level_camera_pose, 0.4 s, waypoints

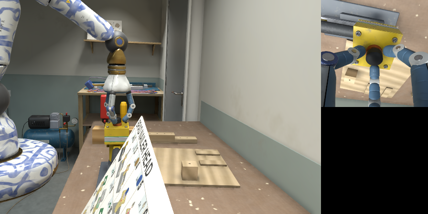R -140 204 870, 1 100 -1, 21 1 98, 33, tips 0 -25 147, 21 12 147, -21 12 147. Base. Camera 400, 1 18 98, 100 -3 0
R465551467501600499521501598033t500500500i500500500m500500500 B500500500

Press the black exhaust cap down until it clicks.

R465549467501600499521501598035t500499500i501501500m499501500
